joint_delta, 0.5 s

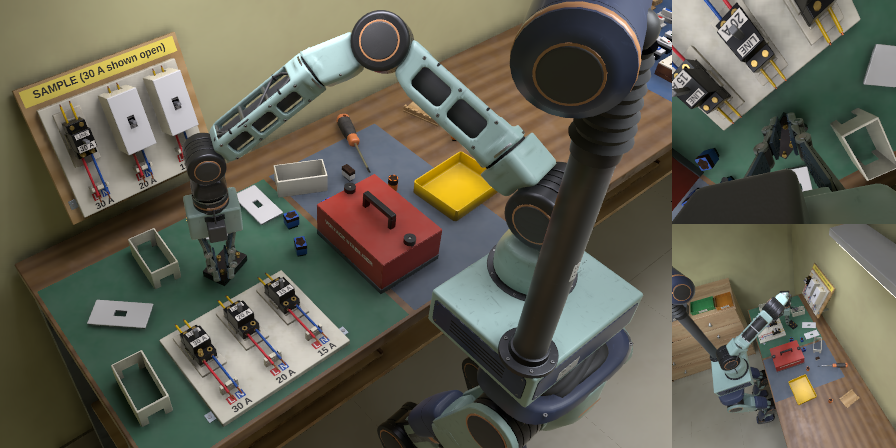R joints -11 58 43 86 -45 54 -89, 470 353 842, 0 0 -100, 39 92 0, 15. Torso joints 365. Base. Camera -398 763 1920, 55 -44 -71, -62 -79 1

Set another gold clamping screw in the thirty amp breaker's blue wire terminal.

R500500500500500500500485 B500500500
